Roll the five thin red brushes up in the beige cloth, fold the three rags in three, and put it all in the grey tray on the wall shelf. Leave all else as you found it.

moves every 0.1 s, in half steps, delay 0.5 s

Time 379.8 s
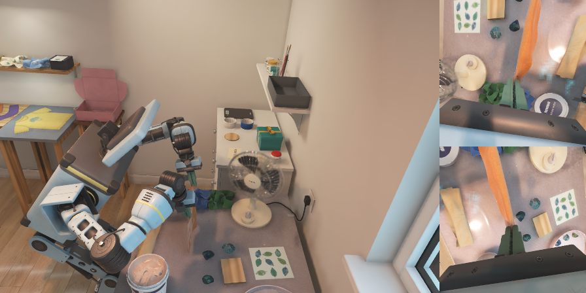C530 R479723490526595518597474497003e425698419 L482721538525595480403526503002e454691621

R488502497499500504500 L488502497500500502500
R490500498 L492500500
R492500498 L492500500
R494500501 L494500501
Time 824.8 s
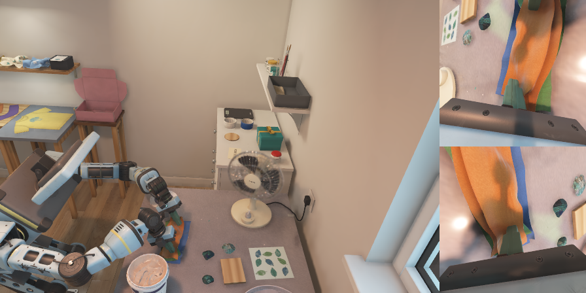C530 R462773488541591504591459497000e385742434 L466773528552578467418556503000e389752601

hold
R498506500
hold
hold
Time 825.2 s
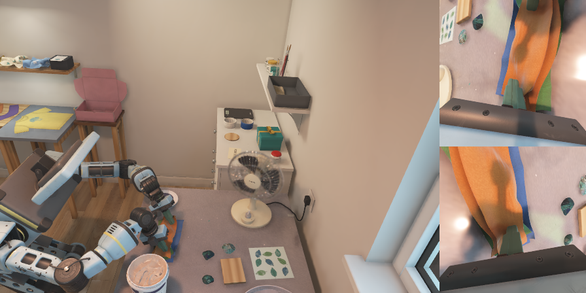C530 R455773489541591505591459496000e384743430 L457773529552578467418556504000e387753607

R489504501 L489504501
R481504503 L479504503
R476504504 L474504504
R476506504 L474506504
R472506505 L470506505
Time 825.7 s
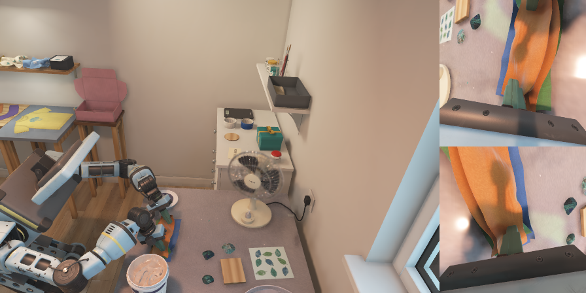C530 R454773490541591505591459496000e384744429 L456773529552579467417556503000e387753608

R466504506 L464506505
R462504505 L461506507
R462504505 L459506506500500502500
R464504505 L459506506
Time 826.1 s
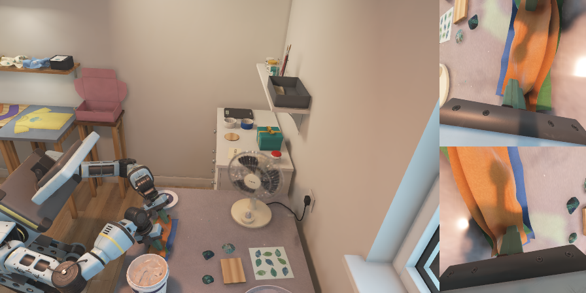C530 R449773490541591505591459496000e383744427 L452773530552578467417556503000e386754611

R463504507 L462506505
R461504507 L462506505
R461504507 L459506506
R464504505 L459506506
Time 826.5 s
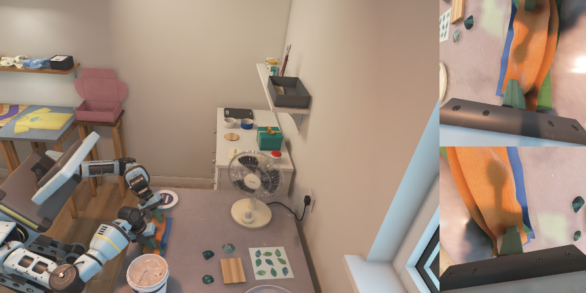C530 R442773491541591505591459496000e382744424 L444773531552578466418557503000e384755615

R464504505 L461506507
R462504505 L461506507
R464504505 L462506505
R470504505 L468506504
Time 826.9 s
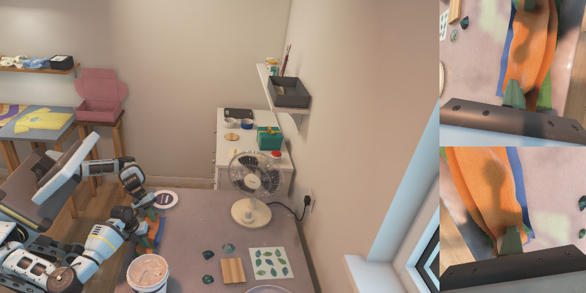C530 R434773493541591505591459496000e381745422 L435773532552578466418557503000e382756619

R476504504 L474506504
R481504503 L479506503
R481504502 L479506503
R481504502 L479504503
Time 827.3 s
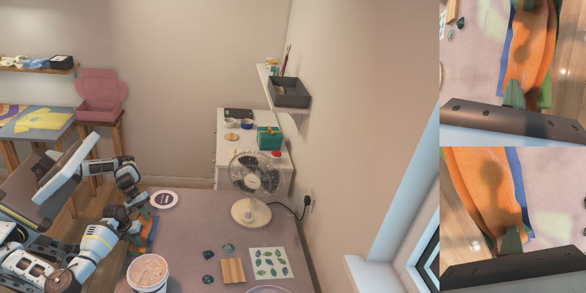C530 R426773494541591505591459496000e380745421 L427773533552578466418557503000e381756622

R483504502 L481504503
R489504503 L487506501
hold
hold
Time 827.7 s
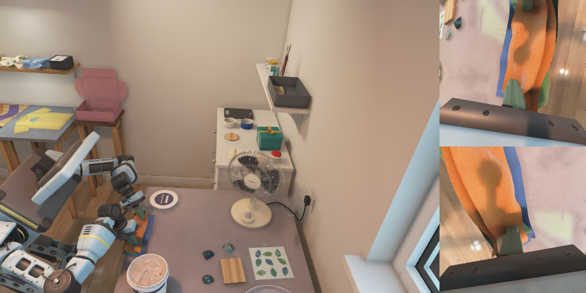C530 R422773494541591505591459496000e380745420 L422773534552578466418557503000e380756624

hold
hold
hold
hold
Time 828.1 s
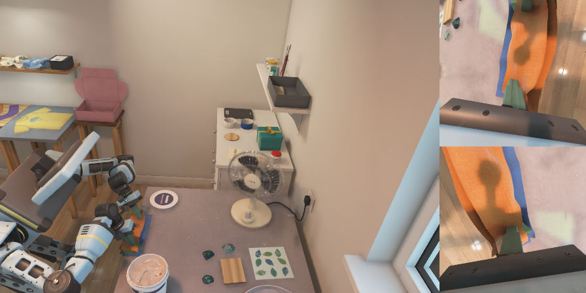C530 R420773495541591505591459496000e380745420 L420773534552578466417556503000e379756624

hold
R500502500
R498490500502500499500
R498478501503498495500
R498470501504498493500
R495468503504498493500
R491468502505496489500
R487466501506496485500
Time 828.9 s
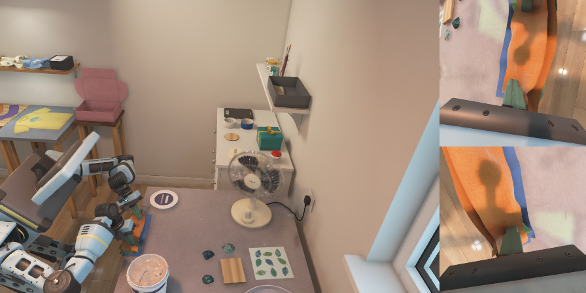C530 R420773495541591505591459496000e380745420 L420773534552578466417556503000e379756624

R485466502506494485500e490484481
R485468502506494485500
R491480502
hold
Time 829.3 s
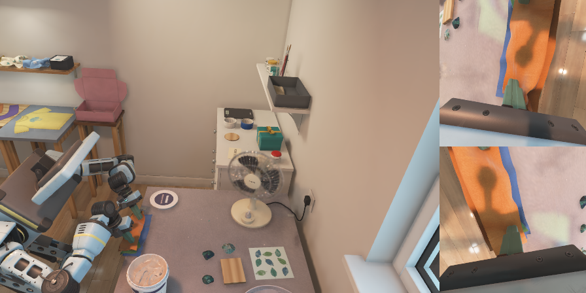C530 R419767495546588508589454497000e379743418 L420773534552578466417556503000e379756624

R500500500500500500500
hold
hold
R489498501501498488540
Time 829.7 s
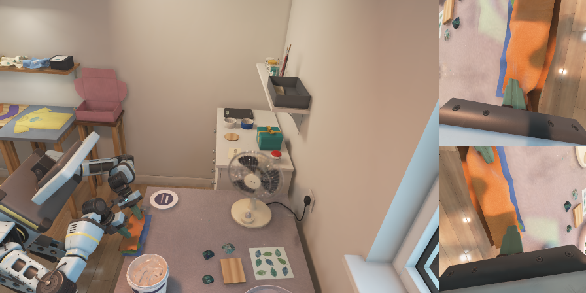C530 R415760495555582514583444498000e377740415 L420773534552578466417556503000e379757624

R479496503501496478540
R473496502503496472540
R475498502501496471540
R477502502501496471540
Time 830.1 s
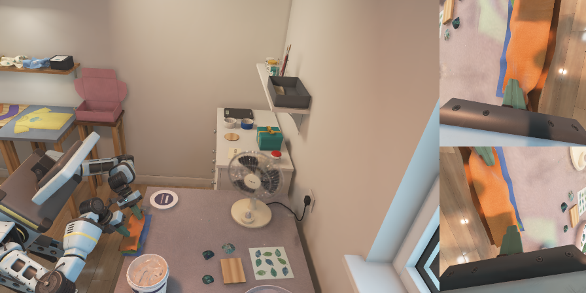C530 R415759495556582514583444498000e377740415 L420773534552578466417556503000e379757624

R481506503500496475540
R485518502501498486539
R490530500
R496540499500500498500
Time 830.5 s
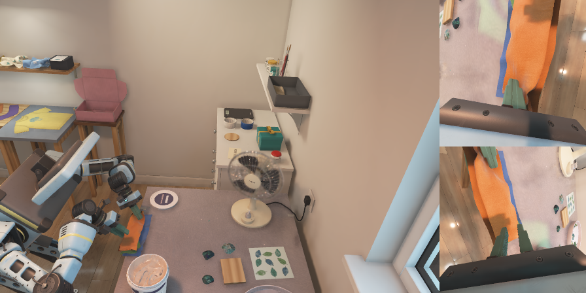C530 R411759495568572516573431499035e375741412 L420773534552578466417556503000e379757624

R498544500
R502546500
R504542501
R508536500e495514497
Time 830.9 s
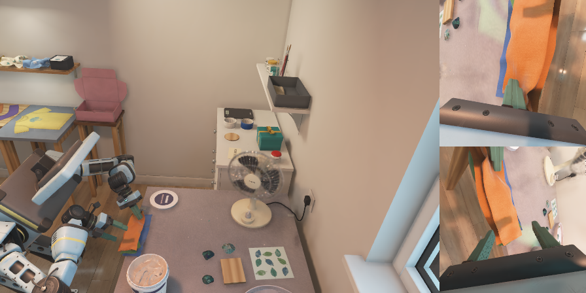C530 R407761496577561518562421500093e375745411 L420773534552578466417556503000e379757624

R513532499
R515528499
R515526499
R511514499
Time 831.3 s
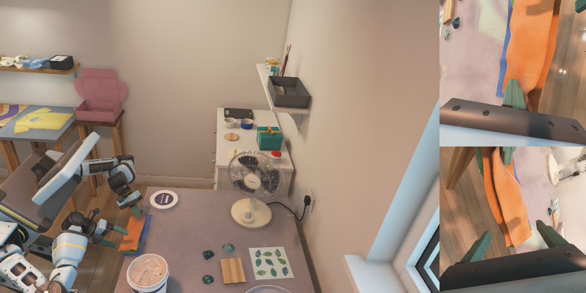C530 R407770496578560518561421500096e374751410 L420773534552578466417556503000e379757624

R504504499
hold
hold
R510496500
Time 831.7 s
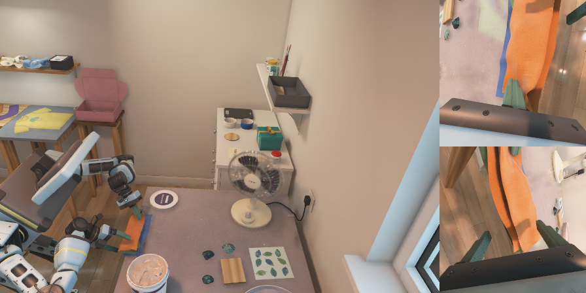C530 R410777496578560518561421500096e373754409 L420773534552578466417556503000e379756624

R519494498
R523492498
R523492498 L500504500
R523490499
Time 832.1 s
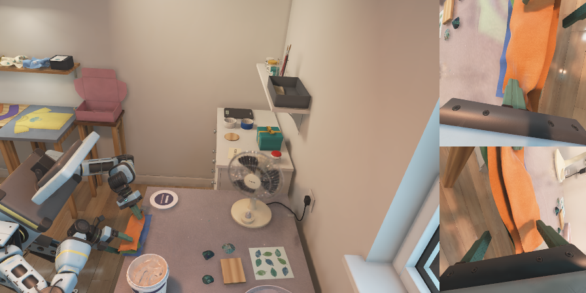C530 R411778496578560518561421500096e373754409 L420773534552578466417556503000e379756624

R521488499
R521488499
R521488499
R515488499
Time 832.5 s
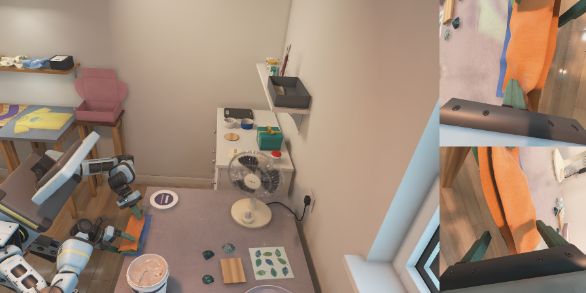C530 R415777495578560518561421500096e373753409 L420773534552578466417556503000e379756624

R506486501
R502484500
R502484499
R502484499
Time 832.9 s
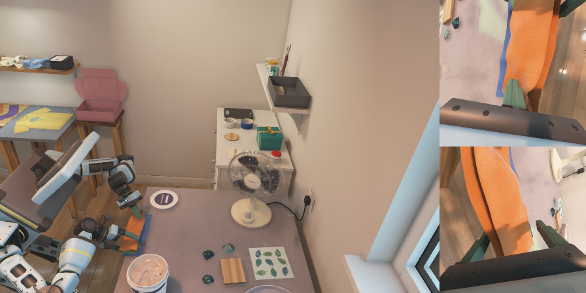C530 R419774495578560518561421500096e373752409 L420773534552578466417556503000e379756624

R502484500
R502484500
R502488500
R502492500
